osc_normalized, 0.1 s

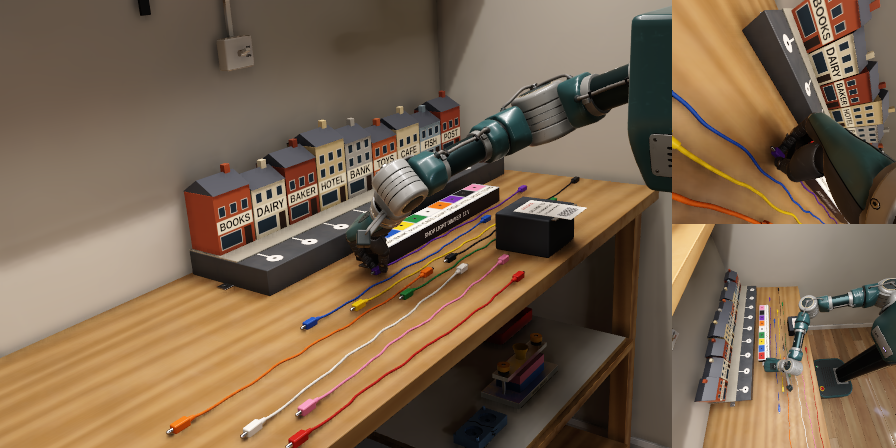R 595 9 15, 1 -42 -91, 100 1 1, 0, tips 14 39 124, 16 59 126, 6 44 68, -10 40 60, -21 40 54. Base. Camera -221 1047 550, 62 -71 -32, -77 -64 -8

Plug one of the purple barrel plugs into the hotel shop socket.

[-0.001, 0.002, 0.003, 0.000, 0.000, 0.000, 1.00, 0.001, 0.007, 0.004, 0.000, 0.000, 0.000, 0.000, 0.000, 0.000, 0.000, 0.000, 0.000, 0.000, 0.000, 0.000, 0.000, 0.000, 0.000]
